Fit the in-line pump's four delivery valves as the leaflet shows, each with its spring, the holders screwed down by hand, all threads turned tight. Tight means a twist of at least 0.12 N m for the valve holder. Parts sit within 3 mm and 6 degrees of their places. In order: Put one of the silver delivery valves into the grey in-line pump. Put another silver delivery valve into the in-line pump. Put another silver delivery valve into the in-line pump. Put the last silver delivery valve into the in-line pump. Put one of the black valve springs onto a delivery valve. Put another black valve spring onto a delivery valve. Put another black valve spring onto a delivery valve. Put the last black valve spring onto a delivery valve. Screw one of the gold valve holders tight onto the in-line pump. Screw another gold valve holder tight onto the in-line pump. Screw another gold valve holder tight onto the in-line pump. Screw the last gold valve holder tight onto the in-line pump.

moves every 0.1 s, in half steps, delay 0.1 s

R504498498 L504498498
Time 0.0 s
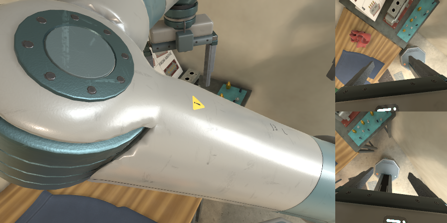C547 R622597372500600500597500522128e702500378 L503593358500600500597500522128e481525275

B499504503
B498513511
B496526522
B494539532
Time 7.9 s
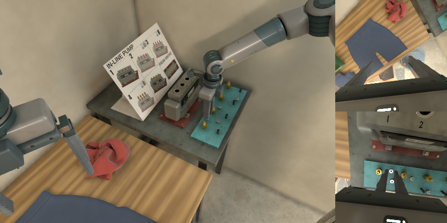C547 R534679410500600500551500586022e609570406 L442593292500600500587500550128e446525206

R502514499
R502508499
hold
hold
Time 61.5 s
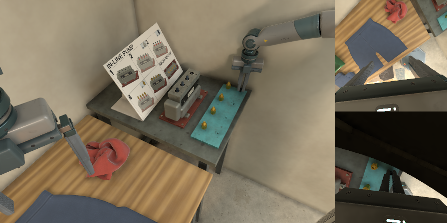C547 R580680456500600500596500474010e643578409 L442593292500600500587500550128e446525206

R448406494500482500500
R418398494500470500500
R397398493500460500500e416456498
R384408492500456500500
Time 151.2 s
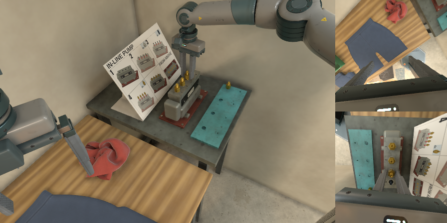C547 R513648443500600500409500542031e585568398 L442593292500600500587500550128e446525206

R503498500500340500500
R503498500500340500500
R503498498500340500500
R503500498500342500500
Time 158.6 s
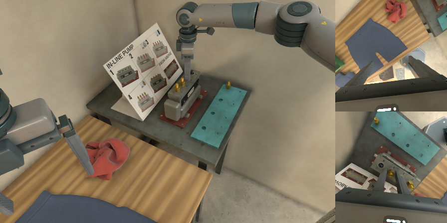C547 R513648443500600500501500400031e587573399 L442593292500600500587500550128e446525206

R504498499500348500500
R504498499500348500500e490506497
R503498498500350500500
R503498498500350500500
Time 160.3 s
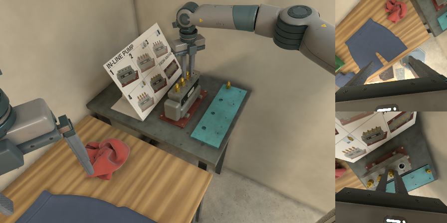C547 R513649443500600500596500529021e587575400 L442593292500600500587500550128e446525206

R504498499500644500500
R504498499500650500500
R504498499500650500500e488494494
R504498499500652500500
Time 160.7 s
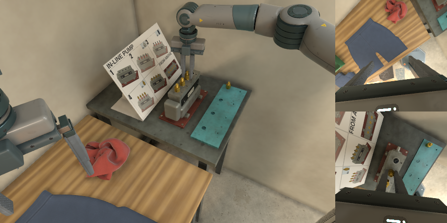C547 R513649443500600500589500454021e587575400 L442593292500600500587500550128e446525206

R504498499500652500500
R506498498500652500500
R506498498500652500500
R506498498500652500500
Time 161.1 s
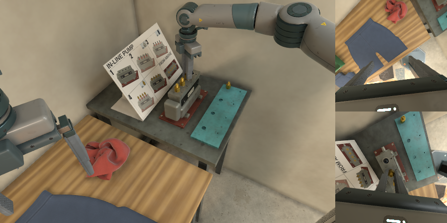C547 R513649443500600500526500403021e587573399 L442593292500600500587500550128e446525206

R506498498500652500500
R506498498500652500500e490492493
R506498498500652500500
R505498496500652500500
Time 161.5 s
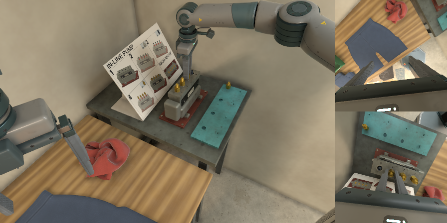C547 R513649443500600500446500416021e586572399 L442593292500600500587500550128e446525206

R505498496500654500500
R505498496500656500500
R505498496500658500500
R505498496500658500500
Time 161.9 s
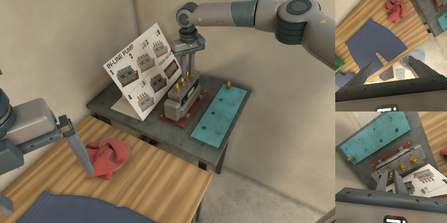C547 R513649443500600500403500474021e586570399 L442593292500600500587500550128e446525206

R505498496500660500500
R505498496500660500500e486490491
R505498496500660500500
R505498496500658500500
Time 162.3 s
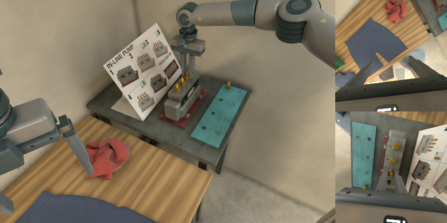C547 R513649443500600500418500558021e585569398 L442593292500600500587500550128e446525206

R503498498500658500500
R503498498500642500500
R503498498500598500500
R503498498500552500510
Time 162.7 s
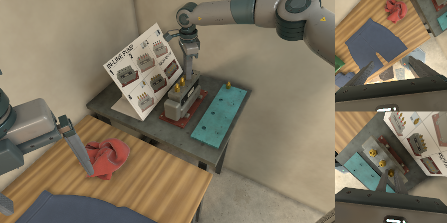C547 R513649443500600500497500600021e584566397 L442593292500600500587500550128e446525206

hold
hold
hold
hold
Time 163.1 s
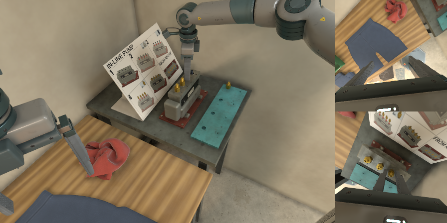C547 R513649443500600500512500599031e584566397 L442593292500600500587500550128e446525206

hold
R504498499500452500500
R504498499500402500500
R504498499500364500500
R503498498501350502500
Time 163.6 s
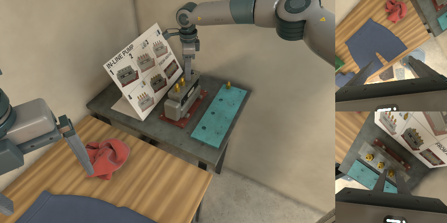C547 R513649443500600500492500600031e584567397 L442593292500600500587500550128e446525206

R503500498501344502500
R503500498500342500500
R504498499500342500500
R504498499500342500500
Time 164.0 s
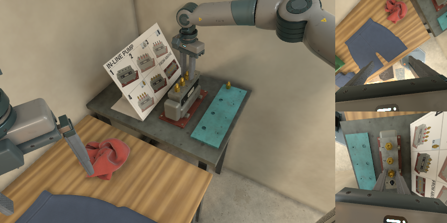C547 R513649443500600500415500552031e585569398 L442593292500600500587500550128e446525206

R504498499500340500500
R503498498500340500500
R503498498500342500500e493510498
R502498499501346502500
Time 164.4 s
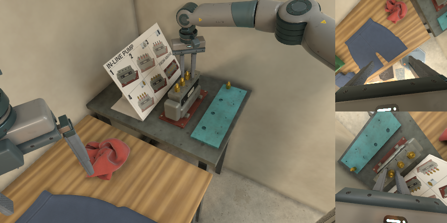C547 R513649443500600500405500468031e586571399 L442593292500600500587500550128e446525206

R502498499501348502500
R503498498500348500500
R504498499500348500500
R504498499500348500500
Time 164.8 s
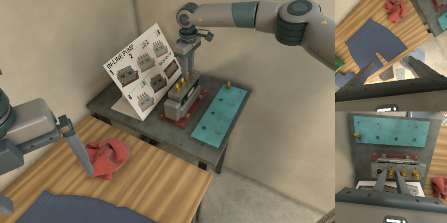C547 R513649443500600500461500408031e587572399 L442593292500600500587500550128e446525206

R504498499500348500500
R503498498500348500500
R503498498500348500500
R504498499500350500500
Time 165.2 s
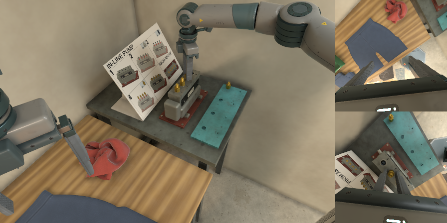C547 R513649443500600500542500409031e587574400 L442593292500600500587500550128e446525206

R504498499500350500500
R504498499500350500500
R503498498500348500500
R503498498500348500500
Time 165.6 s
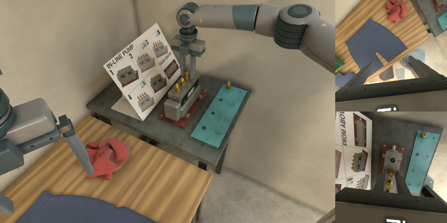C547 R513649443500600500595500469031e587575400 L442593292500600500587500550128e446525206

R503498498500366500500
R504498499500408500500
R504498499500450500469
hold
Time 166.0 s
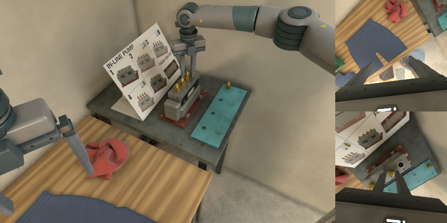C547 R513649443500600500594500535029e587576400 L442593292500600500587500550128e446525206

hold
hold
hold
hold
R504498499500546500500e491494494
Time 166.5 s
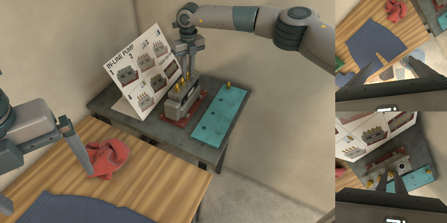C547 R513649443500600500592500540021e587577400 L442593292500600500587500550128e446525206

R504498499500594500500
R504498499500630500500
R504498499500644500500
R504498499500650500500
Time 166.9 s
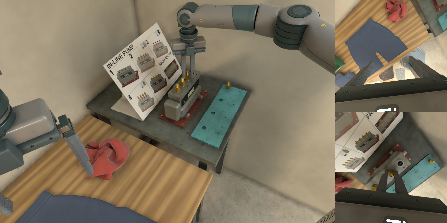C547 R513649443500600500600500493021e587575400 L442593292500600500587500550128e446525206

R504498499500652500500
R504498499500654500500
R504498499500654500500
R506498498500654500500
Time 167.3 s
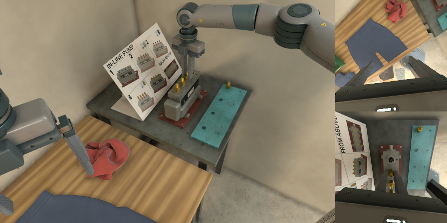C547 R513649443500600500563500422021e587574400 L442593292500600500587500550128e446525206

R506498498500652500500
R506498498500652500500e485490494
R506498498500652500500
R506498498500654500500
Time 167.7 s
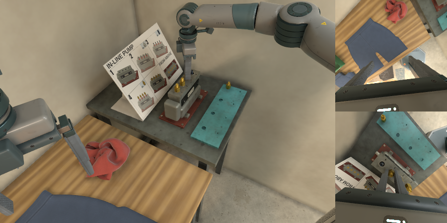C547 R513649443500600500485500401021e587572399 L442593292500600500587500550128e446525206

R506498498500654500500
R505498496500654500500
R505498496500656500500
R505498496498658501500
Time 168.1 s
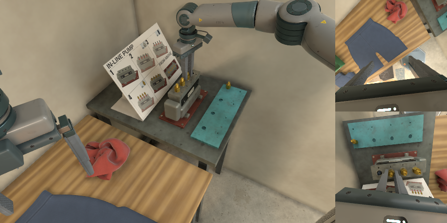C547 R513649443500600500417500445021e586571399 L442593292500600500587500550128e446525206

R505498496498660501500
R505498496500660500500
R505498496500660500500
R505498496500660500500
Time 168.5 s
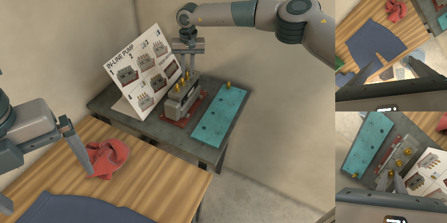C547 R513649443500600500404500528021e586569398 L442593292500600500587500550128e446525206

R505498496500660500500e486490491
R503498498500662500500
R503498498500662500500
R503498498500644500500
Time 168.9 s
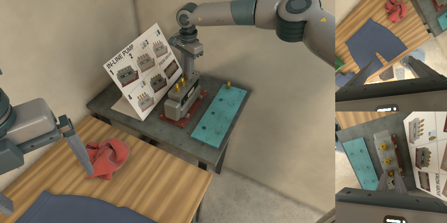C547 R513649443500600500460500591021e585567398 L442593292500600500587500550128e446525206

R503498498500596500500
R503498498500552500510
hold
hold
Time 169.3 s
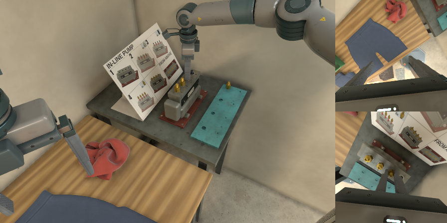C547 R513649443500600500511500599031e584566397 L442593292500600500587500550128e446525206

hold
hold
hold
R504498499500450500500
R504498499500402500500
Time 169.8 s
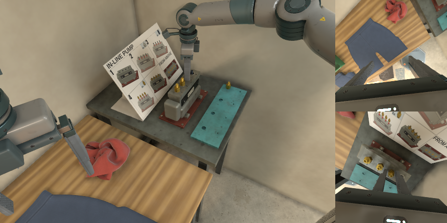C547 R513649443500600500512500599031e584566397 L442593292500600500587500550128e446525206

R504498499500364500500
R503498498500350500500
R503498498500344500500
R503498498500342500500
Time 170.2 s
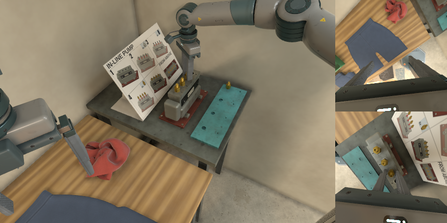C547 R513649443500600500454500589031e585568398 L442593292500600500587500550128e446525206

R504498499501340502500
R504498499501340502500
R504500499500342500500
R504498499500342500500
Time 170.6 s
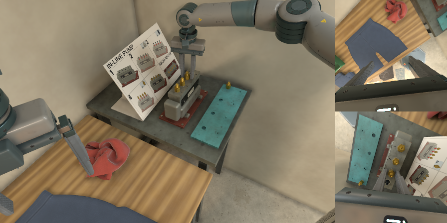C547 R513649443500600500402500522031e586570399 L442593292500600500587500550128e446525206

R503498498500344500500
R503498498500346500500e493510498
R503498498500346500500
R503498498500348500500
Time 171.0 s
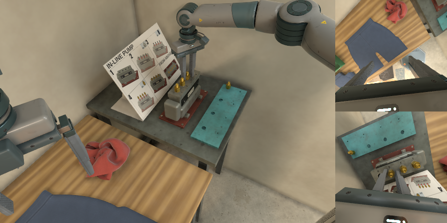C547 R513649443500600500426500432031e586572399 L442593292500600500587500550128e446525206

R502498499500348500500
R504498499500348500500
R504498499500348500500
R504498499500348500500
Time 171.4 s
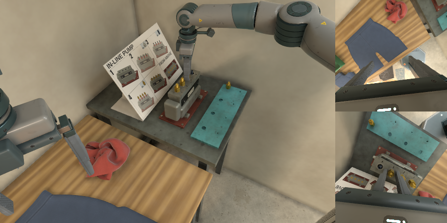C547 R513649443500600500501500400031e587573399 L442593292500600500587500550128e446525206

R503498498500348500500
R503498498500348500500
R503498498500350500500
R504498499500350500500
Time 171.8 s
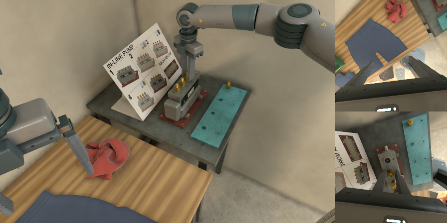C547 R513649443500600500575500433031e587575400 L442593292500600500587500550128e446525206

R504498499500350500500
R504498499500348500500
R504498499500366500500
R503498498500408500500
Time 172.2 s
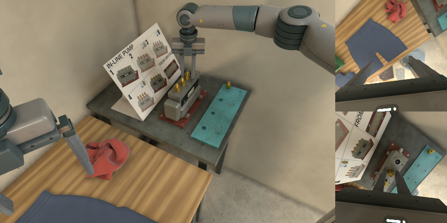C547 R513649443500600500600500510031e588576400 L442593292500600500587500550128e446525206

R503498498500450500469
hold
hold
hold
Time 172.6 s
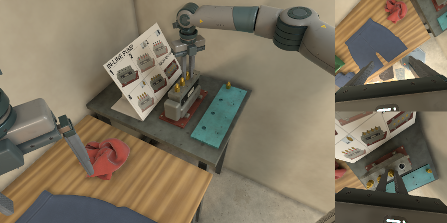C547 R513649443500600500592500539021e587577400 L442593292500600500587500550128e446525206

hold
hold
R504498499500548500500e486496495
R504498499500596500500
R504498499500634500500
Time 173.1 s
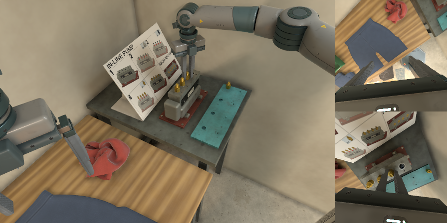C547 R513649443500600500594500535021e587576400 L442593292500600500587500550128e446525206

R504498499500650500500
R504498499500656500500
R504498499500656500500
R504498499500658500500
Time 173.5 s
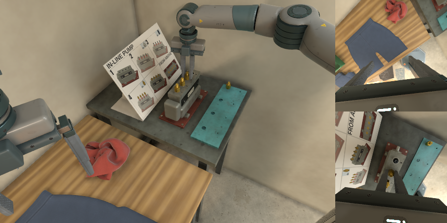C547 R513649443500600500587500451021e587575400 L442593292500600500587500550128e446525206

R504498499500658500500
R506498498500658500500e488490494
R506498498500658500500
R506498498500658500500
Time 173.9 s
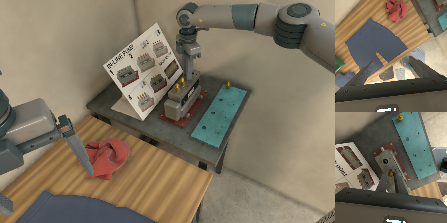C547 R513649443500600500529500404021e587574400 L442593292500600500587500550128e446525206

R506498498500658500500
R506498498500656500500
R506498498500656500500
R505498496500658500500
